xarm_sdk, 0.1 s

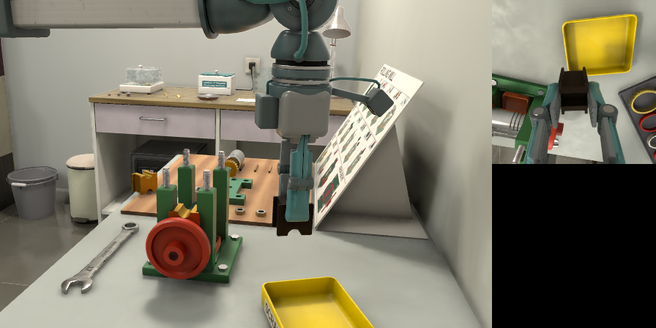R 920 -55 142, 0 0 -100, 29 -96 0, 29. Base. Camera 931 -569 336, -13 95 -28, 99 14 3
arm.set_servo_cartesian([920.3, -55.2, 142.0, -179.9, 0.0, 16.9])
arm.set_gripper_position(256)
base.move(0.0, 0.0, 0.0)

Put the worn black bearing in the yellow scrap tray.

arm.set_servo_cartesian([948.8, -86.7, 104.0, -179.9, 0.0, 20.4])
arm.set_gripper_position(3)
